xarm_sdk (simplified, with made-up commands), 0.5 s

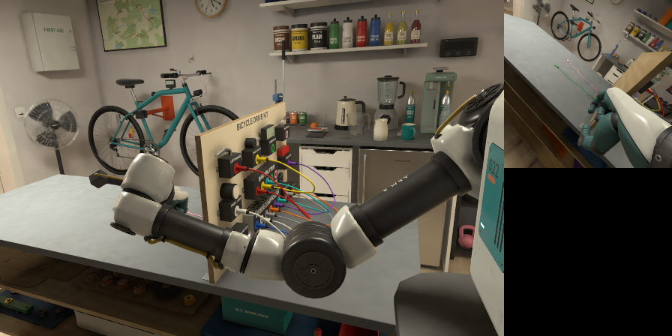R 631 -251 212, 20 -17 -96, 21 -95 22, 12, tips 17 28 106, 18 66 108, 6 43 74, -10 40 66, -21 39 59. Base. Camera 202 385 560, 30 -91 -29, -95 -30 -5
arm.set_servo_cartesian([631.1, -251.0, 212.3, 167.4, -8.9, 14.6])
arm.set_gripper_position(107)
arm.move_thumb(17.3, 27.6, 106.5)
arm.move_index(17.8, 65.8, 108.0)
arm.move_middle(6.3, 43.4, 73.8)
arm.move_ring(-9.9, 39.9, 65.9)
arm.move_little(-21.1, 39.3, 59.3)
base.move(0.0, 0.0, 0.0)

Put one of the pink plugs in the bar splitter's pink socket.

arm.set_gripper_position(106)
arm.move_thumb(17.3, 27.4, 106.5)
arm.move_middle(6.3, 43.7, 73.5)
arm.move_ring(-10.0, 40.3, 66.1)
arm.move_little(-21.5, 39.3, 58.7)
base.move(88.6, 18.6, -4.0)
